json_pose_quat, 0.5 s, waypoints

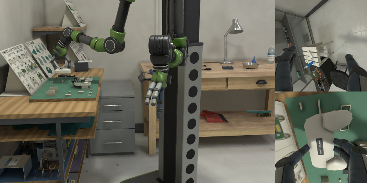R 381 -631 112, 0 -1 -100, -90 43 -1, 60, tips 0 -38 145, 12 39 147, -12 39 147. L 346 469 131, 43 40 -81, -60 -54 -59, 126, tips 0 75 145, 12 -74 147, -12 -74 147. Base. Camera 912 1348 474, -47 -84 -26, -87 49 -1
{"right": {"position": [0.381, -0.631, 0.112], "rotation": [0.000, -0.534, 0.845, -0.003], "gripper": 0.060, "thumb": [0.000, -0.038, 0.145], "index": [0.012, 0.039, 0.147], "middle": [-0.012, 0.039, 0.147]}, "left": {"position": [0.346, 0.469, 0.131], "rotation": [0.286, -0.869, 0.386, -0.121], "gripper": 0.126, "thumb": [0.000, 0.075, 0.145], "index": [0.012, -0.074, 0.147], "middle": [-0.012, -0.074, 0.147]}, "base": [0.000, 0.000, 0.000]}

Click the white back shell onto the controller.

{"right": {"position": [0.321, -0.478, 0.109], "rotation": [0.001, -0.530, 0.848, 0.003], "gripper": 0.045, "thumb": [0.000, -0.016, 0.140], "index": [0.012, 0.020, 0.144], "middle": [-0.012, 0.019, 0.144]}, "left": {"position": [0.346, 0.470, 0.131]}}
